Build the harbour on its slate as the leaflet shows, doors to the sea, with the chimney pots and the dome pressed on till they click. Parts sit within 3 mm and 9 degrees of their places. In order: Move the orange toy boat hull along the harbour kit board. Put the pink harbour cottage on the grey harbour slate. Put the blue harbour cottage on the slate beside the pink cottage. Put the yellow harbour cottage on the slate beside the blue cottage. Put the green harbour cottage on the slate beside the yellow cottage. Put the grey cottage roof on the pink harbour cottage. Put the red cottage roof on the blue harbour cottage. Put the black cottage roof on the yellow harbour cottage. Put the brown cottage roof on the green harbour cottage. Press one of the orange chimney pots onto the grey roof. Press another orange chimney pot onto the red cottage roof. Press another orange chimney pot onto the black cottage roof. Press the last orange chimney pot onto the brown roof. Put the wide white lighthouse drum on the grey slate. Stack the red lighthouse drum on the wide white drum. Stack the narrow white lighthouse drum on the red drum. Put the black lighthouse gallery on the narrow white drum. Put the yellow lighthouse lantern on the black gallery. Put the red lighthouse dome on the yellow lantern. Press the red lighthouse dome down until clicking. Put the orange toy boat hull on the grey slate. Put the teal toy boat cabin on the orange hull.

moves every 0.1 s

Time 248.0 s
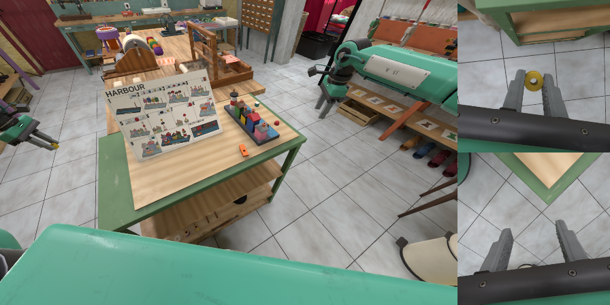C549 R596594389500600500513500599056e632538297 L316619362533594508524500403022e345555279

B544460555
B541463551
B539464549
B535467544
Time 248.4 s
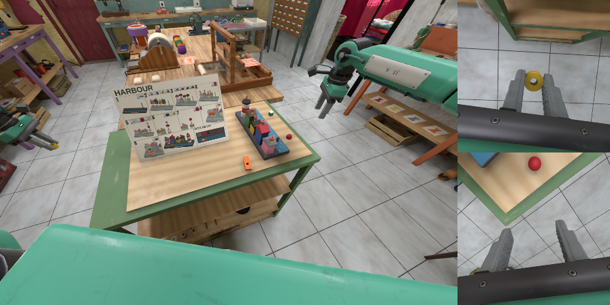C549 R596594389500600500513500599056e632538298 L316619361533594508524500403022e345555279

B531470540
B528474536
B524477531
B520481526
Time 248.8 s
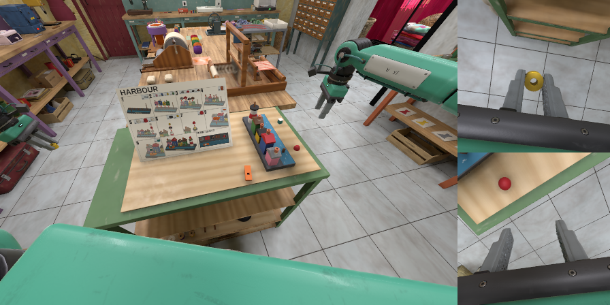C549 R596594389500600500513500599056e632538300 L316619361533594508524500403022e346555278

B516484521
B513488516
B508492511
B504496506
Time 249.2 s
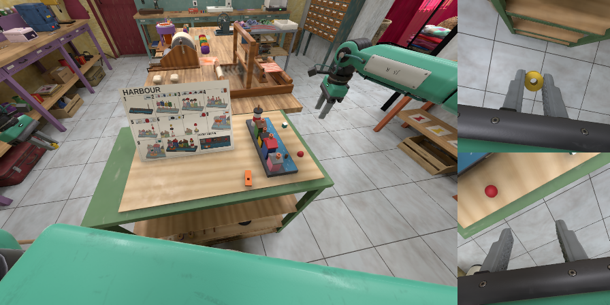C549 R596594389500600500513500599056e633538302 L316619361533594508524500403022e346555277

hold
hold
hold
hold
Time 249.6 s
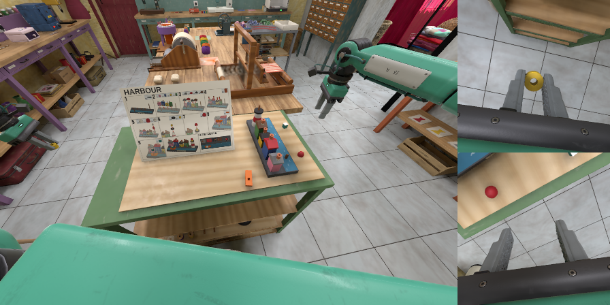C549 R596594389500600500513500599056e633538302 L316619362533594508524500403022e347555278

hold
hold
hold
L501486498
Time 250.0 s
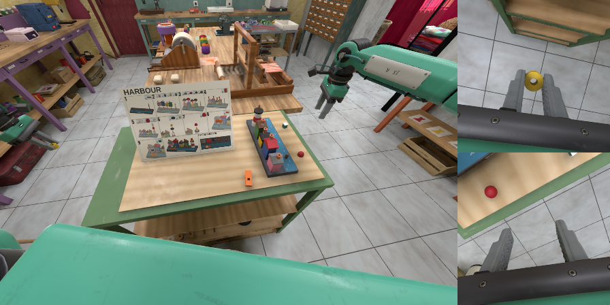C549 R596594389500600500513500599056e633538302 L316619362533594508524500403022e347555278

L503472499500499500500
L508458499500498500500
L515451498500498500500
L526451499500498500500
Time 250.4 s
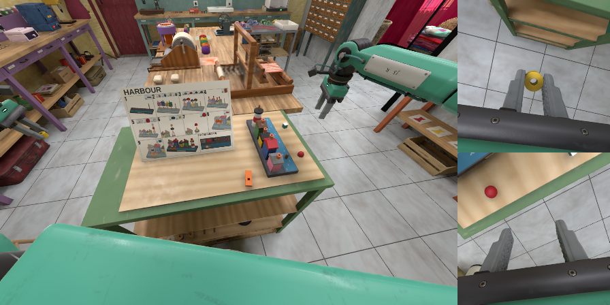C549 R596594389500600500513500599056e633538302 L321601362533594509526500404022e345553274

L536458500500497500500
L545467500500497500500
L550476500499498499500
L554484501499498499500
